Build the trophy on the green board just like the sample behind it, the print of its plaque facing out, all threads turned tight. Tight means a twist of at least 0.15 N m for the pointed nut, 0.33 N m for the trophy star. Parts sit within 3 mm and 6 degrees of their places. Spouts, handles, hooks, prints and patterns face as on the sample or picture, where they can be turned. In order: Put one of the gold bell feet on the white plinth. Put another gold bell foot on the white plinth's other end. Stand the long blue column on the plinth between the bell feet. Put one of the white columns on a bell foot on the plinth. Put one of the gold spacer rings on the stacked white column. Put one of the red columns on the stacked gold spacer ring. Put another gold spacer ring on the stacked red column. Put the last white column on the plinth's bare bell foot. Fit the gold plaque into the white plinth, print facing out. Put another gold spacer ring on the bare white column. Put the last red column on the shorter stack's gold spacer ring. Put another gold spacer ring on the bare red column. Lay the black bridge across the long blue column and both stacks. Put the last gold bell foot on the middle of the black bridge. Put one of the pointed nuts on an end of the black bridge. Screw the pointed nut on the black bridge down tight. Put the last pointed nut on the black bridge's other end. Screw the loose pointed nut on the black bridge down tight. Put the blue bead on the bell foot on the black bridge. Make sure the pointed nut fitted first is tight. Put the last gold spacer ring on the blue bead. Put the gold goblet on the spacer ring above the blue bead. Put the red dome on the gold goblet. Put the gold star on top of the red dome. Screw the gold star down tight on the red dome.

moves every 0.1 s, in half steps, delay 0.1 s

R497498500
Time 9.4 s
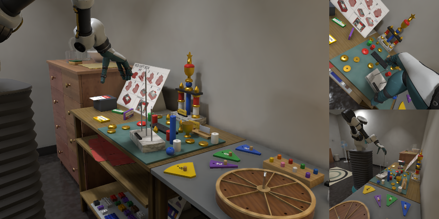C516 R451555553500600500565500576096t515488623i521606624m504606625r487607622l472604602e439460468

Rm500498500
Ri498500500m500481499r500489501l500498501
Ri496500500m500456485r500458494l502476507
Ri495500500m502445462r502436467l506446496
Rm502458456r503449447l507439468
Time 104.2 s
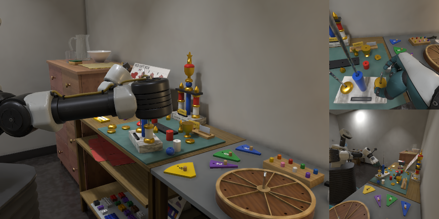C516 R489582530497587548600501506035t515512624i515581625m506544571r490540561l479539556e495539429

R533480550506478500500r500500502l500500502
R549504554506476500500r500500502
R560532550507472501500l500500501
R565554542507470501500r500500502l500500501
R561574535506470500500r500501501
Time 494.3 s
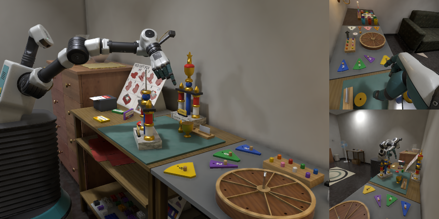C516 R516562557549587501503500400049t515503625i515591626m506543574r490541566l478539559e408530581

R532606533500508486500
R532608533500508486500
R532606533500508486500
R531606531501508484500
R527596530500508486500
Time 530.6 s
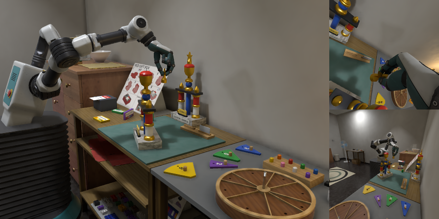C516 R501545564506597475597500524002t515539624i523556625m506556625r490542556l478542551e402525543

R445410459
R439422457500502500500
R438446458
R439474462
R455496475
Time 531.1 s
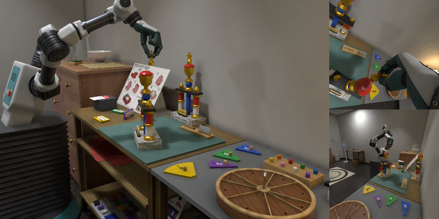C516 R487530554506597475597500523002t515539624i523556625m506556625r490542556l478542551e394522539

R477502487
R491498497
hold
hold
hold
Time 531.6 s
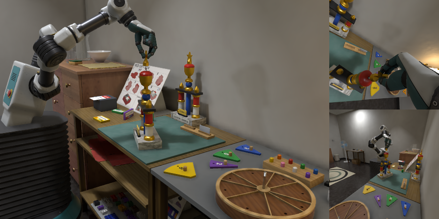C516 R485530552506597475597500523002t515539624i523556625m506556625r490542556l478542551e393525537

hold
R496504499501500496500
R493510502501500490500
R493512502
R496512502
R496510502
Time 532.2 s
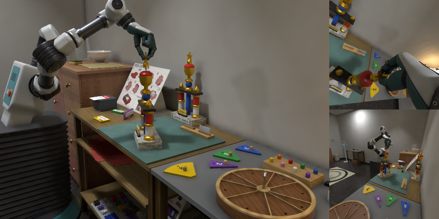C516 R484533552510596475597496523002t515539624i523556625m506556625r490542556l478542551e394532532

R497510503
R497506500
hold
hold
R497500500500512500500
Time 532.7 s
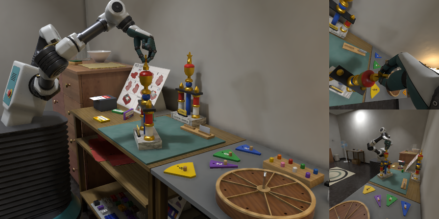C516 R484535552510596475597496523002t515539624i523556625m506556625r490542556l478542551e395535531

R499498501500524500500
R499498501500534500500
R499500501500538500500
R499500501500540500500
R500498500500542500500
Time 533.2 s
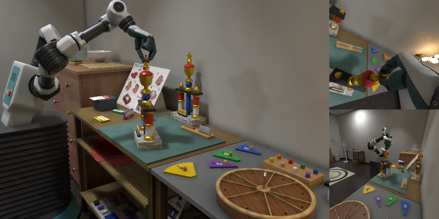C516 R484535552505596474600495500002t515539624i523556625m506556625r490542556l478542551e395530534

R500498500500542500500
R500498500500540500500
R500498500500540500500
R500500500500540500500
R500498500500542500500
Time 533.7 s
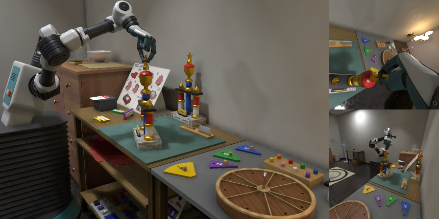C516 R485535552495596474594496467002t514539624i523555625m506556625r490542556l478542551e396522541

R501498499500540500500
R501498499500538500500
R500498500500534500500i499491496r500501500
R500498500500524500500
hold
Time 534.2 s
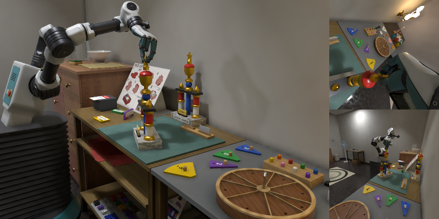C516 R485535552487596476580496440002t514538624i524554625m506556625r490543556l478542551e399516549

hold
hold
R499500499506500500500t503512496i499496499m500494497
R500500497511500500500t500501500i499500500m500499500
R500500494516498501500t500498500i500502500m500502500
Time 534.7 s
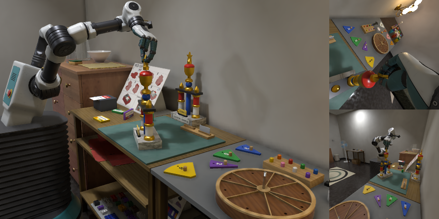C516 R485535552486597480578498437003t514537625i524554625m506556625r490543556l478542551e399516549

R500502494516498501500t500496500i500504500m500505500
R500502494516500501500t501491499i501511500m500511500r500499502l500499501
R498498496516500501500t502478499i500522501m500521500r500500504l501497503
R498496496516500501500t502477498i500520500m500518500r500499505l501498506
R497496497516500501500t501487500i499514500r500499503l501498505
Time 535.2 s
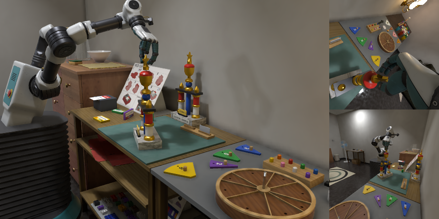C516 R486536551485599493578507438043t515517624i524574625m506575625r490542560l478540554e399517549

R498498496516502501500t500497500r500497504l500500502
R498498496516502501500r500498503l500500502
R498498496516502501500r500499503
R498498496514500500500t500501500r500500502l501499502
R498498496514502500500r500500502l501500502
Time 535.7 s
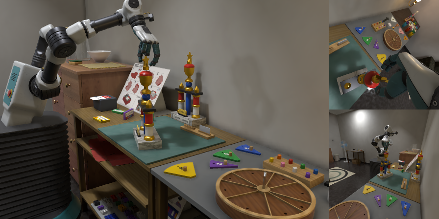C516 R486536551484599506577516438050t515514624i523579625m506579625r490540564l478539558e400518548

R500498497514502500500
R509498505510502501500
R520498513
R529496513
R531494505
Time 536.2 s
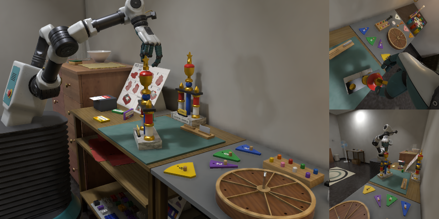C516 R490537552484598513576521439050t515514624i523579625m506579625r490540566l479539559e403516553

R528496491
R525496482
R517496473
R510496469t501505500
R500498465t501506500
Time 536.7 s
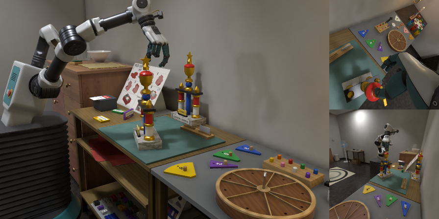C516 R496536548484598513576521439054t516510624i523579625m506579625r490540566l479539559e409516559

R489498465t499507500
R478498468t498507500
R468496476t497506500
R461496486t496503499
R459496497
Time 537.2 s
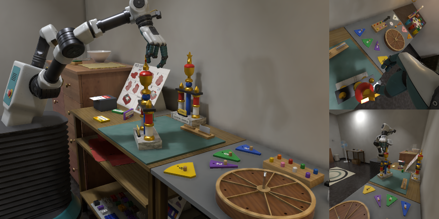C516 R492536541484598513576521439045t517519624i523579625m506579625r490540566l479539559e406519552

R461496510t496498500
R465498520t496495500
R474498528t497494501
R483498533t498493500
R494496536t500493500
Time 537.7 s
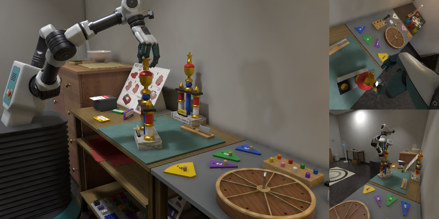C516 R485537546484598513576521439046t512518624i523579625m506579625r490540566l479539559e400520546

R503496535t501494500
R515496531t502495501
R523496525t503496501
R527496515t504497501
R530496506t505499500
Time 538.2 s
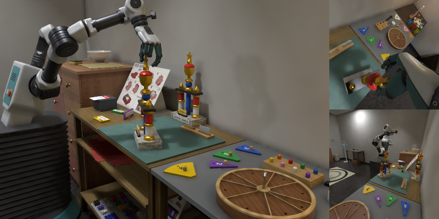C516 R490536552484598513576521439053t511511625i523579625m506579625r490540566l479539559e403516553

R518496501t506500500
R507496501t506502500
Rt505504500
Rt504505500
Rt503506500
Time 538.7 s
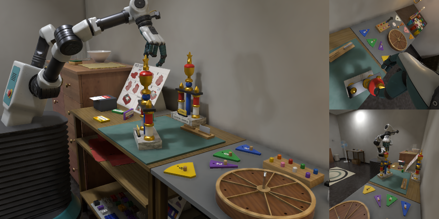C516 R492536552484598513576521439054t516510625i523579625m506579625r490540566l479539559e405515556

Rt502506500
Rt501506500
hold
hold
Rt500505499
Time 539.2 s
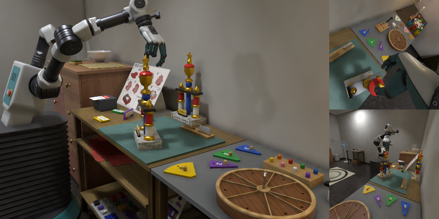C516 R492536552484598513576521439051t517513625i523579625m506579625r490540566l479539559e405515556

R499498499
R508498491t499504499
R516496482
R518496475
R512496470t499504500
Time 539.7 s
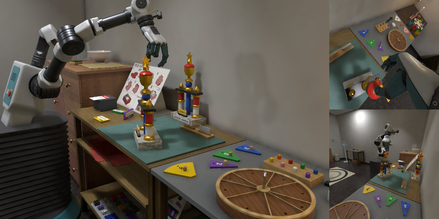C516 R495536550484598513576521439050t516514624i523579625m506579625r490540566l479539559e408516559

R499496466t498504500
R489496465
R476496470t497504500
R469496477
R463496487t496501500
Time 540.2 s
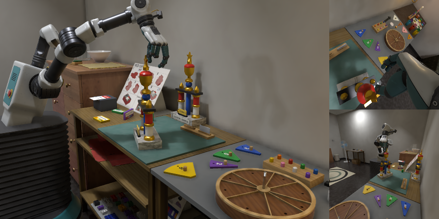C516 R493536542484598513576521439045t517519624i523579625m506579625r490540566l479539559e407518555

R462498497t496498500
R461498510
R465498520t497495500
R474496528t498494500
R483496533t500493500
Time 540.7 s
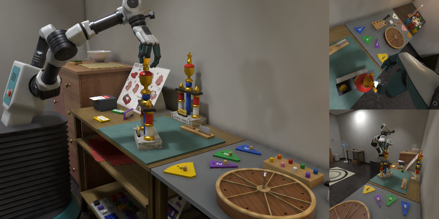C516 R486536544484598513576520439046t512518624i523579625m506579625r490540566l479539559e400520546

R493498537
R503496535t502494501
R514496529t503495501
R522496523
R529496516t504498500
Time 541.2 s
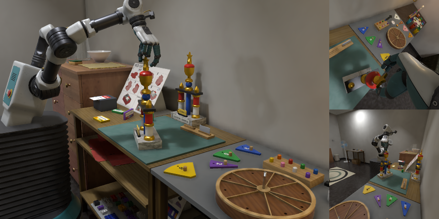C516 R488537552484598513576521439052t512512625i523579625m506579625r490540566l479539559e401517551

R533496506t505499500
R531496493
R526496484t505502500
R517496473t504504500
R512496467t503506500
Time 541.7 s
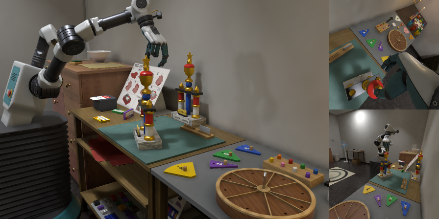C516 R495536550484598513576521439056t516508625i523579625m506579625r490540566l479539559e408516559

R500496465t501508500
R489498465t499509500
R478498468t497509500
R469498474t496508499
R461496486t495504499
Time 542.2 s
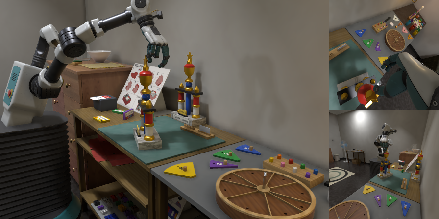C516 R494537542484598513576521439046t519518624i523579625m506579625r490540566l479539559e407518555

R459496497t494501499
R461496510t495498500
R465496520t496496500
R474496528t497494501
R483498533t498493501
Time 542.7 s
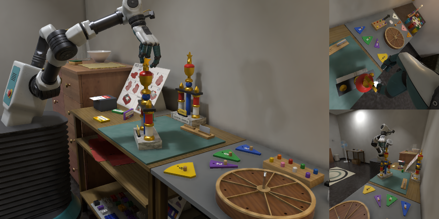C516 R486536544484598513576520439044t513520624i523579625m506579625r490540566l479539559e400520546

R494498536t499492501
R503496535t501493500
R514496532t502494500
R521496525t503495500
R527496515t504496500
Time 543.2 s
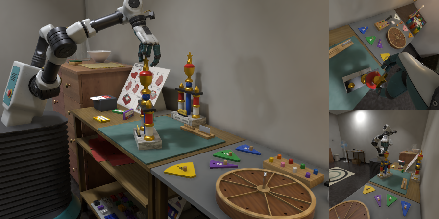C516 R488537552484598513576521439052t511512624i523579625m506579625r490540566l479539559e401517551

R530496506t505498501
R520496502t506500501
Rt506502501
R499496499t505505500
Rt504505500
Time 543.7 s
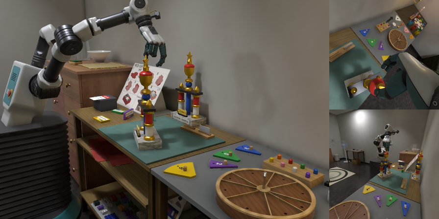C516 R492536553484598513576521439055t515509625i523579625m506579625r490540566l479539559e405515556

Rt503506500
Rt501506500
hold
Rt500506499
hold
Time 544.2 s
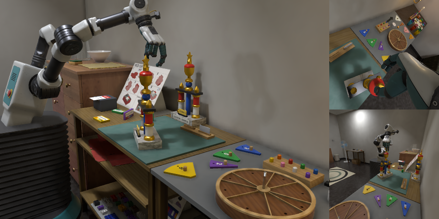C516 R492536553484598513576521439051t517513625i523579625m506579625r490540566l479539559e405515556

hold
Rt499504499
Rt499504500
hold
Rt499503500
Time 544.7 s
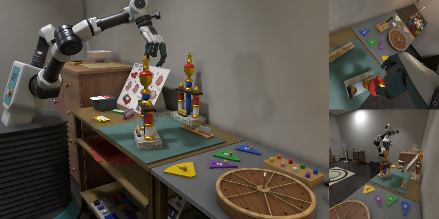C516 R492536553484598513576521439049t517515624i523579625m506579625r490540566l479539559e405515556

R503496494t498503500
R512496487
R518498478
R515498473
R506498467t498504499
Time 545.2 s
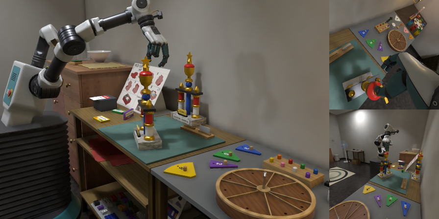C516 R496537549484598513576521439050t516514625i523579625m506579625r490540566l479539559e408516559

R496496466
R486496468
R476496473t497502500
R468496481
R463496490t496499500
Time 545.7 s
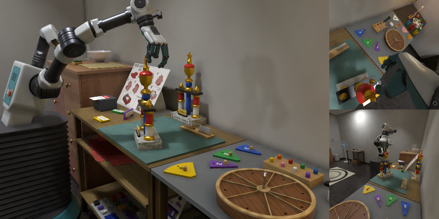C516 R493537542484598513576521439046t516518624i523579625m506579625r490540566l479539559e407518554

R462496500t497497500
R462498508
R468498517t498495500
R474496525t499494501
R482496525
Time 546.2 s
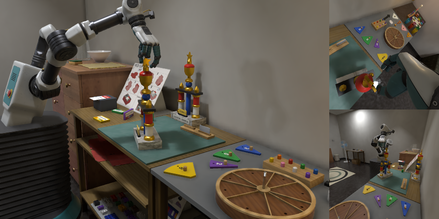C516 R486536544484598513576520439047t513517624i523579625m506579625r490540566l479539559e400520546

Rt501494501
hold
Rt502496500
Rt503497500
R496496499500498500500t503507500i500493500m500493500
R494490492497488500500t503512500i500488500m500488500
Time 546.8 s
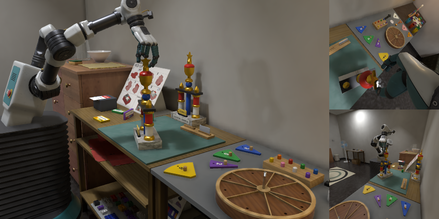C516 R485537546484598513576521439052t512512625i523579625m506579625r490540566l479539559e400520546

R492484485496476499500t502512500i500488500m500488500
R495480482494468500500t501507500i500496500m500495500
R501480484494462500500t500504500i500497500m500497500
R508480491493460499500t500503499m500498499
R511482497491460497500t501512497i499493499m500493498r500501498l500500499
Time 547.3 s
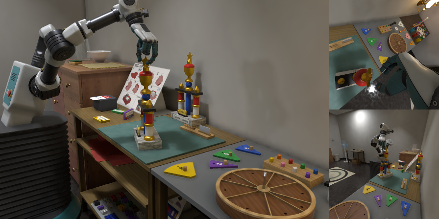C516 R485533542481598505589519458027t515525625i524567625m506567625r490540566l479539559e400519547

R513482501491460497500t501506498i500498499m500497499r500501500l500499500
R513484504494460497500t501511498i500496499m500495499r500501498l500500498
R514486508494460497500t499495502i501503501m500504502r500500501l500500501
R516488509493460496500t499494502m500504501
R516488509494460495500
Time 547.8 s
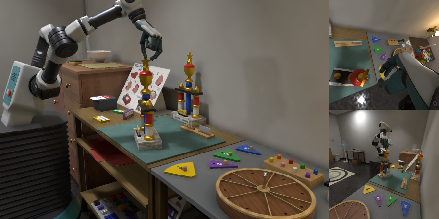C516 R489530542483598493598516489016t515532624i524564625m506563625r490541565l478539559e402516552

R515490511494460495500
R513490512494460495500
R510490515494460495500
R510490515494460495500
R508492515494462495500
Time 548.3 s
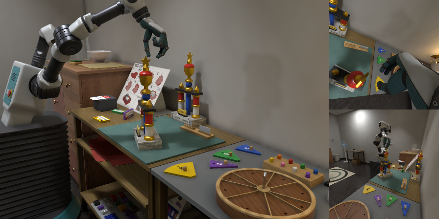C516 R494529545491598484597512522023t515528624i524566625m506566625r490541566l478539560e405515557

R505494515496460493500
R502494515497460494500
R499494516497460494500
R498496517496460493500
R493498516497460492500
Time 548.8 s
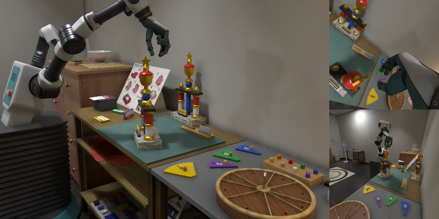C516 R496528548502598479585509552023t515528624i524566625m506566625r490541566l478539560e408515560

R491498513497460492500
R486500512498460493500
R483502512498462493500
R481502509500462492500
R476504508500460492500
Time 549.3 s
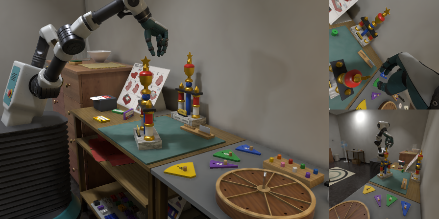C516 R495528551516597479563506577023t515528624i524566625m506566625r490541566l478539560e405515557

R473506505501460493500
R470508505501460493500
R469508501501460493500
R466510501501460493500
R466514498503460494500
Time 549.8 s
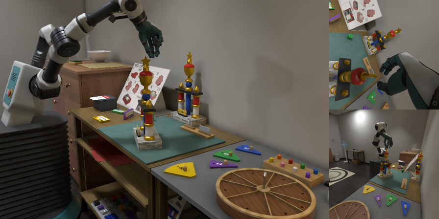C516 R490530552528595488533503594023t515528624i524566625m506566625r490541566l478539560e402518550

R466518498503462494500
R469518498501466496500
R474516498501472496500
R483508501501484499500
R492502500
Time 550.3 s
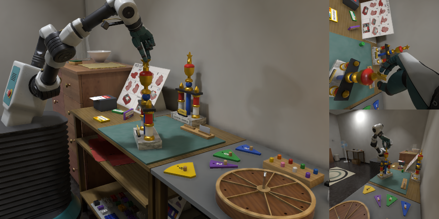C516 R484535552535594498505500600023t515528624i524566625m506566625r490541566l478539560e400523543

hold
R494496500500500500500
Rt500502500i500499500
R497496500t500506500i500495500m500496500
R500498500
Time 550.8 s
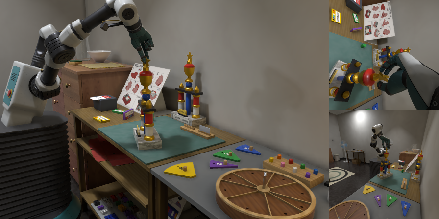C516 R484535552534594499504500600020t515529625i524564625m506565625r490541566l478539560e400522543

R499498501500502500500t500505500i500495500m500496500
R499498501500504500500t500505500i500494500m500496500
R496496502500504500500t500505500i500495500m500496500
R496498502499504501500t500505500i500494500m500496500
R496498502500506503500t500505500i499499499m500496500
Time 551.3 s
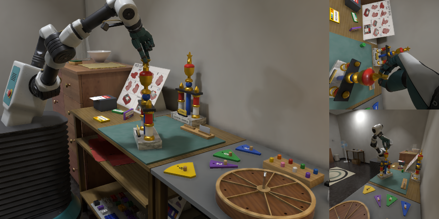C516 R484535552534594498507500600006t515537625i524558626m506559625r490541566l478539560e400522543

Rm500495500
R496498499500512503500t501508497i499494498m500497499
R497498500502522507500t502519492i498488496m500492495r500500497l501500498
R499498501502530513500t504528486i497483494m499487492
R499496501503534517500t504529485i496483493m499485492r500500497l501501497
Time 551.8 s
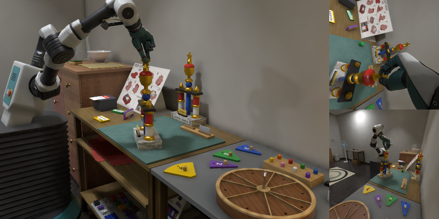C516 R484535552528596494520500598002t514540624i524556625m507558625r490541564l479539558e399523542

R499496501505534518500r500500497l501500497
R499496501506534517500t505528486
R497496500508536515500r500500497l500500498
R497496500506536514500r500500497l500500498
R497498500508536512500
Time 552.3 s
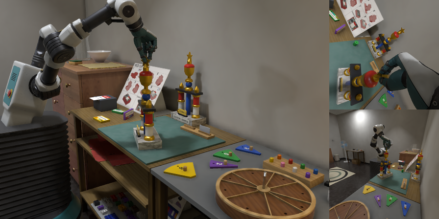C516 R484535552512599494548500588001t514540624i523556626m507558624r490540560l479540554e399522543

R497498500509536514500r500501497l500501498
R497496500510536512500
R497496500509538511500
R496498499506538508500r500501499l500501498
R496498499506538505500
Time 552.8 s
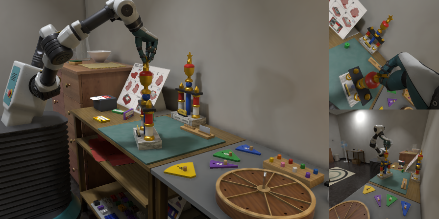C516 R484535552502600498573500568001t514540624i523556626m507558624r490541557l478541552e397524540

R494498500504538504500
R494498500503540503500t506529486r499501499
R494498500501540501500
R496498502500540500500
R496496502500540500500
